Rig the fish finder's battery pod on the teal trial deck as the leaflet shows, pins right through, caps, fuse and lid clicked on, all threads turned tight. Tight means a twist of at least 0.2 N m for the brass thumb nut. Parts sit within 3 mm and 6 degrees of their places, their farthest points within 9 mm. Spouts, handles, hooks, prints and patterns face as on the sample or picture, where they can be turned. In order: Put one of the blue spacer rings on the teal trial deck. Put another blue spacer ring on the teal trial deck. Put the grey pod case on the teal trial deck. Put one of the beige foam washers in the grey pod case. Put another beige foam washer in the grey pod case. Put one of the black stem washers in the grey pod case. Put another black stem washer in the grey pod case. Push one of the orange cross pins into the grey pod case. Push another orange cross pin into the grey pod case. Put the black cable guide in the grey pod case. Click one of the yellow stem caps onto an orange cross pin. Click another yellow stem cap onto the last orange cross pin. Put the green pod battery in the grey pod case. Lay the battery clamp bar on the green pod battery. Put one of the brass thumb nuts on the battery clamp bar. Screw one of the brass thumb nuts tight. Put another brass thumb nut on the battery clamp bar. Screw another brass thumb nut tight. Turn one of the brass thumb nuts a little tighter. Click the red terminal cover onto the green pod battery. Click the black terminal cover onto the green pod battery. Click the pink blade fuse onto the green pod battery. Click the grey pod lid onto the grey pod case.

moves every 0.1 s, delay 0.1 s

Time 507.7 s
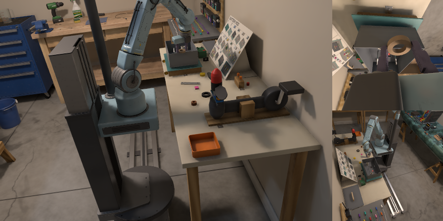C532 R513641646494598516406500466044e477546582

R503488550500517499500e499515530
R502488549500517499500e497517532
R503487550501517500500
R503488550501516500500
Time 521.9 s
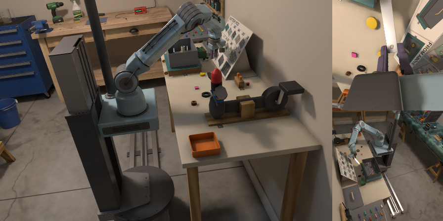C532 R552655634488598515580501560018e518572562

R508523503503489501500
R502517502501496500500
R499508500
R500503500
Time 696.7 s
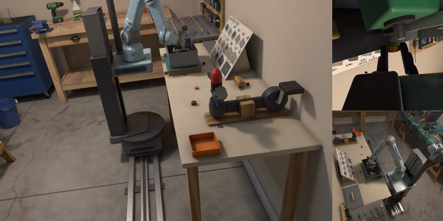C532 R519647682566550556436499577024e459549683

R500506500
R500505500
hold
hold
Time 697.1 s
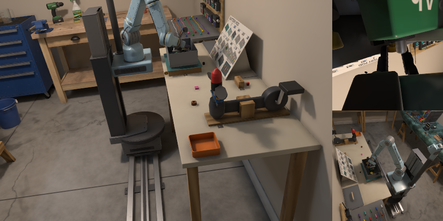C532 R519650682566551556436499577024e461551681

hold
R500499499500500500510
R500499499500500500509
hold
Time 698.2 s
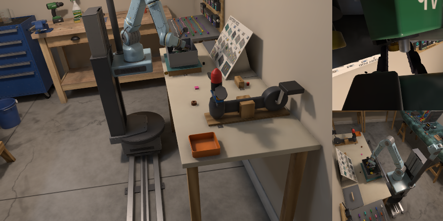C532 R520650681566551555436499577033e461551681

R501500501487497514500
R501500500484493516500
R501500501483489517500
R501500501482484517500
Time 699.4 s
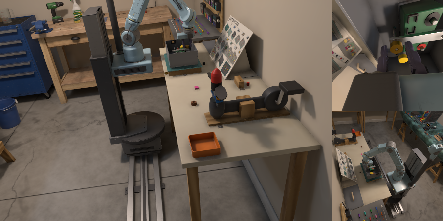C532 R521650684499600501405499470033e468543712

R494502504500448500500
R494502505501449501500
R493501504500449501500
R493501502500448500500
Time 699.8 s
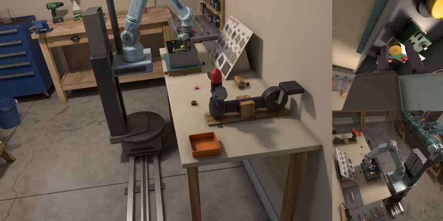C532 R519651686499600499445499416033e465543709

R492500501500448500500
R493500499500449500500
R494500498500449500500
R494500497501448500500
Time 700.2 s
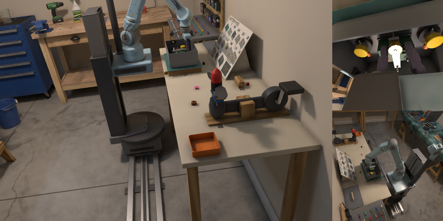C532 R516651687499600499522499402033e461542705

R494500496501449500500
R495500495500448500500
R497500494500449500500
R498500494500449500500
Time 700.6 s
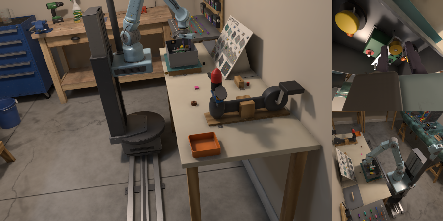C532 R513651685500600499585500447033e458542700

R499500493500448500500e493504481
R500500493500448500500
R503500493500449500500
R504500495500453501500
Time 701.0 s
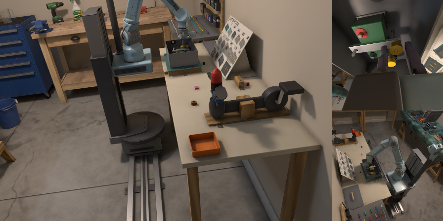C532 R513651682500600499597500523033e455543692

R503500498500470501500
hold
R500500500
hold
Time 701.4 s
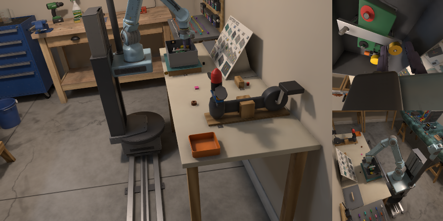C532 R514651681500600499577501564033e454545688

hold
hold
R500500503501523500467
R499500506501546500500
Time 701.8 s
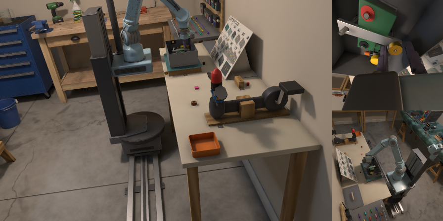C532 R514651681500600500580500560033e454545688

R499500507500554500500
R499500506500555500500
R501500506500555500500
R502500506500555500500
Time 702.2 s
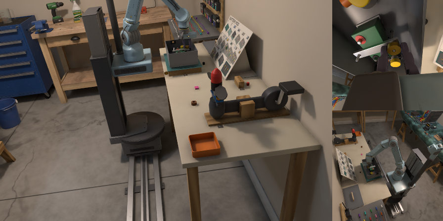C532 R514651684500600500596500472024e457542697

R503500505500555500500
R504500505500555501500
R505500503500554501500
R506500502500554501500
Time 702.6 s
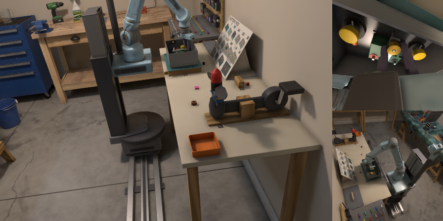C532 R515651686500600500553500415024e459542702

R506500501500555501500
R506500500500555501500
R506499498500555501500
R506499497500554501500
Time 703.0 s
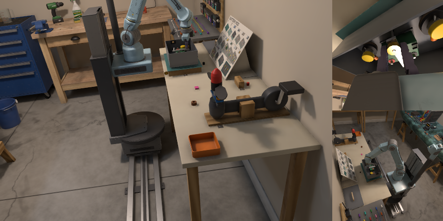C532 R517651686499600500473500404024e463542707

R505499495500555501500
R504499494499555500500
R503500494499555501500
R502500493500555501500
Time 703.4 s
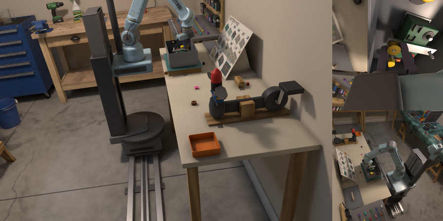C532 R519651685499600500410500456024e467543712

R500499493500555501500
R499499493500555501500
R497499493500555501500
R496499494500554501500e505503509
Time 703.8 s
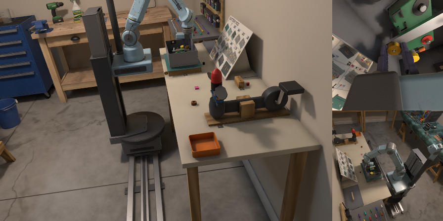C532 R520651682500600501407500537024e470544717

R495499494500555501500e505503510
R494499495500554502500e507503513
R493499497500555502500
R493499498500554501500
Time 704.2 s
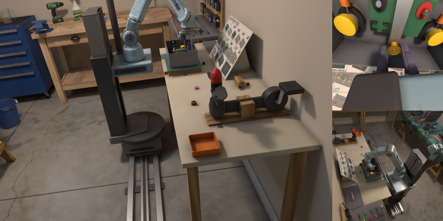C532 R518651680500600500466500594024e473546722

R493500500501555501500
R493500501501555501500
R494500502500554501500
R494499503500551501500
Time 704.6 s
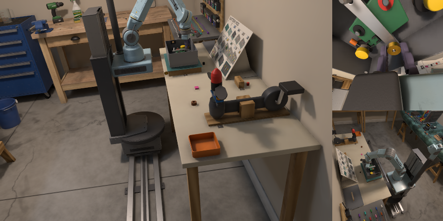C532 R515651680500600500548500588024e476548730

R497499502500531500500
R498499501500511500500
hold
hold
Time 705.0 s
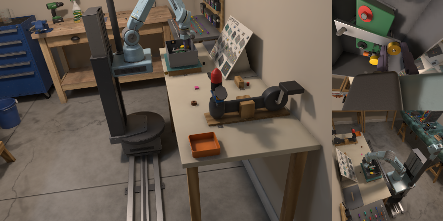C532 R514651681500600499577500563024e479550736

R499499500500499500510
R499499500500499500508
hold
hold
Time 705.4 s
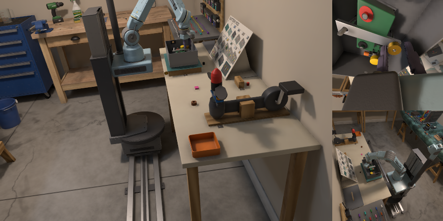C532 R514651681500600499577500564032e479550736

R501501499500487500500
R502501496500463500500
R504500494501447500500
R506499496501443500500
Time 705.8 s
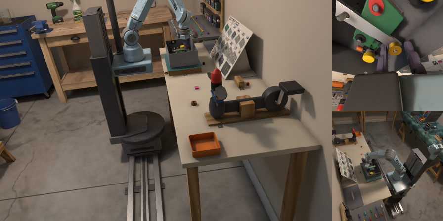C532 R515651679500600500539500592032e477548730

R507500499500443500500
R508500501500442500500e492495479
R507500502500443500500
R507500503500442499500
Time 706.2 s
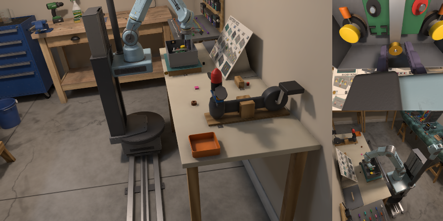C532 R518651679499600500463500593032e474546723

R506500506501442500500
R504500506501443500500
R503500507500442500500
R501500508500442500500
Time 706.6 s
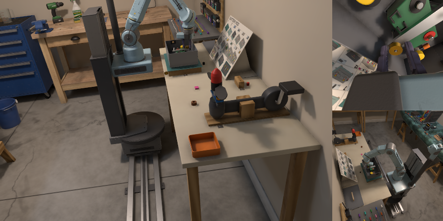C532 R520651682499600501405499530032e471545716

R499500508500443500500
R497500507500443500500
R496500506500443500500
R495500505501443500500
